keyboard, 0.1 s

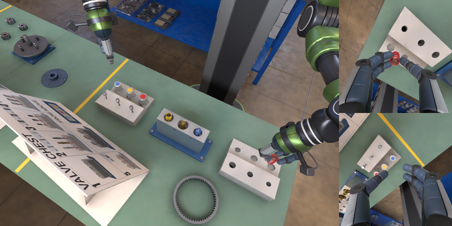R -173 455 502, -1 100 3, -35 -3 94, 32, tips 0 -25 145, 12 24 147, -12 24 147. L 324 555 208, 8 100 0, -100 8 -1, 14, tips 0 17 145, 12 -14 147, -12 -14 147. Base. Camera 1490, 3 84 53, 100 -4 0

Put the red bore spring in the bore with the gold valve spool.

L> a20 r7 w7 x4
